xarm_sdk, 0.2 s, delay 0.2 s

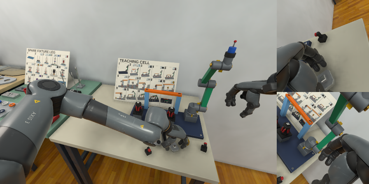R 573 -218 254, 0 1 -100, 92 38 0, 43, tips 17 17 123, 26 76 125, 6 76 124, -13 40 67. L 518 -36 23, 0 0 -100, -53 85 0, 54, tips 17 -11 123, 27 -81 125, 6 -82 124, -13 -40 66. Base. Head 17 33. Camera 136 25 553, 80 24 -55, 29 -96 0
right.set_servo_cartesian([572.7, -217.9, 254.1, 179.8, -0.2, 112.4])
right.set_gripper_position(378)
right.move_thumb(17.4, 17.0, 123.2)
right.move_index(26.2, 76.2, 124.8)
right.move_middle(5.6, 76.2, 124.5)
right.move_ring(-13.1, 40.0, 66.7)
left.set_servo_cartesian([518.3, -36.1, 22.6, 179.7, 0.0, -147.9])
left.set_gripper_position(475)
left.move_thumb(16.7, -11.4, 123.4)
left.move_index(26.7, -81.3, 124.7)
left.move_middle(5.6, -81.9, 124.3)
left.move_ring(-13.1, -39.8, 66.2)
base.move(0.0, 0.0, 0.0)
head.move(16.6, 33.2)

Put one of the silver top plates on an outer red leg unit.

right.set_servo_cartesian([572.6, -218.0, 254.2, 179.8, -0.2, 112.4])
right.move_thumb(17.3, 17.1, 123.3)
right.move_index(26.6, 76.2, 124.8)
right.move_ring(-13.1, 40.0, 66.8)
left.set_servo_cartesian([518.5, -36.4, 17.0, 179.8, 0.0, -147.9])
left.move_thumb(16.6, -11.5, 123.4)
left.move_index(26.6, -81.2, 124.8)
left.move_middle(5.6, -81.7, 124.3)
left.move_ring(-13.2, -39.8, 65.9)
head.move(16.4, 33.3)
